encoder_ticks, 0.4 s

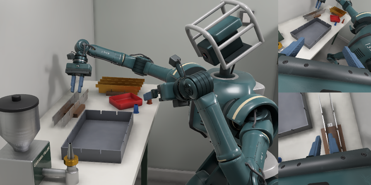R joints 85 78 -63 69 -68 96 -61, 468 -502 113, 30 48 -83, 85 -53 0, 22. L joints 70 48 -16 112 -54 89 -17, 349 146 294, 1 -90 -45, -100 1 -5, 110. Torso joints 265. Base. Camera 865 1154 713, -37 -86 -34, -92 39 1
3019,2934,1333,2832,1278,3139,1353,22,2849,2589,1864,3317,1433,3059,1855,110,265,0,0,2048

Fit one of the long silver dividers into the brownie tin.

2991,2944,1326,2838,1288,3111,1336,22,2849,2589,1863,3317,1433,3059,1855,110,265,0,0,2048
